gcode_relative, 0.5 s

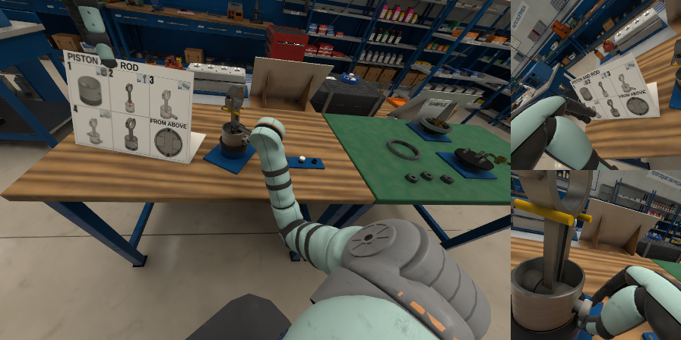R 549 -364 87, 52 15 -84, 44 -89 11, 8, tips 13 25 105, 13 54 106, 6 36 57. L 464 -58 397, 0 0 -100, -100 0 0, 81, tips 13 10 103, 18 -89 104, 3 -90 105. Base. Camera 159 -53 463, 50 -48 -72, -59 -80 11

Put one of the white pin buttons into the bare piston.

T1 G91 G1 X9.8 Y4.6 Z0.6 A0.0 B0.0 C0.0 S0.0
